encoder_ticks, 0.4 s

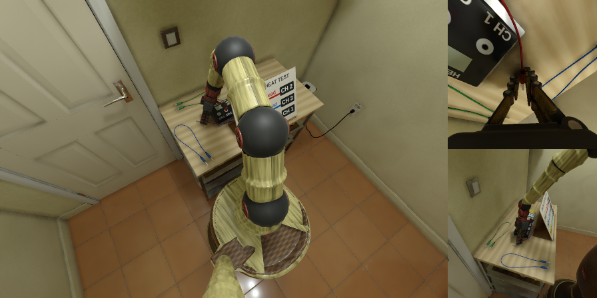R joints 22 34 41 72 27 40 -86, 621 -145 31, 5 29 -95, -68 71 18, 12. Torso joints 286. Base. Camera 30 150 957, 35 -27 -90, -60 -80 0
2294,2429,2520,2863,2359,2501,1069,12,286,0,0,2048

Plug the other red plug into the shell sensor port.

2260,2417,2449,2860,2126,2619,1217,0,286,0,0,2048
